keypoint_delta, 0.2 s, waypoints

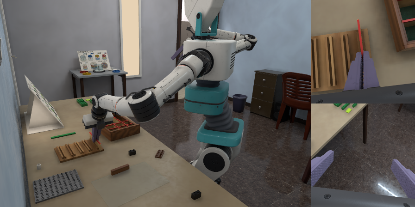R 153 176 1619, -63 73 25, 47 11 87, 128. L -293 510 1013, -25 89 38, 83 0 55, 3. Base. Camera 553, 0 30 95, 100 -1 0

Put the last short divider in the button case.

R501500500 L499436502496500494504500499 B500500500
